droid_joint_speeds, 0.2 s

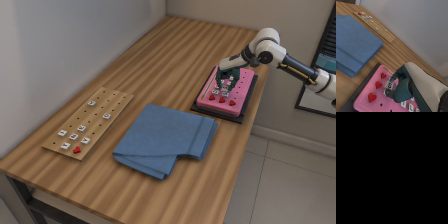R joints 35 58 81 50 -76 6, 522 -605 100, 1 0 -100, 97 -26 1, 10, tips 16 29 125, 16 63 125, 7 45 63, -10 43 55, -22 41 51. Torso joints 259. Base. Camera 636 275 710, 9 -75 -65, -99 -12 0

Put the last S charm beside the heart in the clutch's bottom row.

[0.03, -0.02, -0.04, -0.02, 0.00, -0.03, 1.00, 0.000, 0.000, 0.000, 0.000, 0.000, 0.000, 0.000, 0.000, 0.000, 0.000, 0.000, 0.000, 0.000, 0.000, 0.000, 0.000, -0.113, 0.058, -0.15]
